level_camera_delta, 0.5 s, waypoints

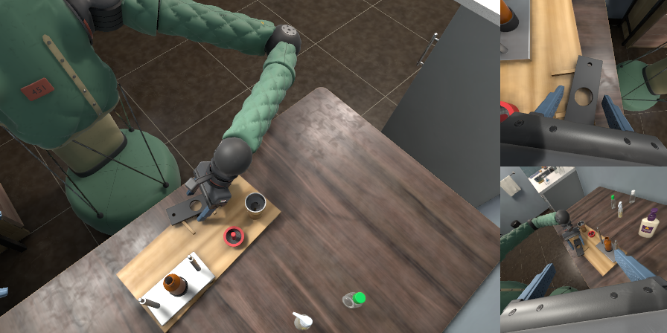R -395 515 115, 75 57 33, 29 17 -94, 110. L -144 832 317, -50 83 -24, -42 1 91, 71. Camera 1614, 0 89 46, 100 0 0

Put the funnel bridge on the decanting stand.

R500500500500500500500 L498502500500500500471
